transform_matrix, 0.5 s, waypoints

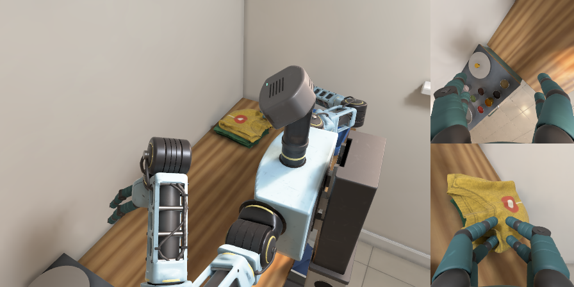R 331 -604 90, 77 40 -50, 63 -54 55, 11, tips 18 -14 131, 19 13 131, -19 14 131, -19 -15 131. L 298 310 401, 42 3 -91, -74 -56 -37, 112, tips 19 66 131, 19 -66 131, -19 -66 131, -19 67 131. Base. Camera -82 653 987, 37 -68 -63, -89 -45 -4
right matrix: 0.050 0.635 0.771 0.331 0.742 -0.541 0.397 -0.604 0.669 0.552 -0.497 0.090; gripper: 0.011; thumb: 0.018 -0.014 0.131; index: 0.019 0.013 0.131; middle: -0.019 0.014 0.131; ring: -0.019 -0.015 0.131
left matrix: 0.516 -0.745 0.423 0.298 -0.830 -0.558 0.030 0.310 0.214 -0.366 -0.906 0.401; gripper: 0.112; thumb: 0.019 0.066 0.131; index: 0.019 -0.066 0.131; middle: -0.019 -0.066 0.131; ring: -0.019 0.067 0.131
base: 0.000 0.000 0.000

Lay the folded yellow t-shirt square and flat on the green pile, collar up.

right matrix: 0.050 0.634 0.772 0.306 0.742 -0.541 0.397 -0.604 0.669 0.552 -0.497 0.102; gripper: 0.020; thumb: 0.018 -0.017 0.131; index: 0.019 0.018 0.131; middle: -0.019 0.019 0.131; ring: -0.019 -0.019 0.131
left matrix: 0.516 -0.745 0.423 0.298 -0.829 -0.558 0.028 0.310 0.215 -0.365 -0.906 0.402
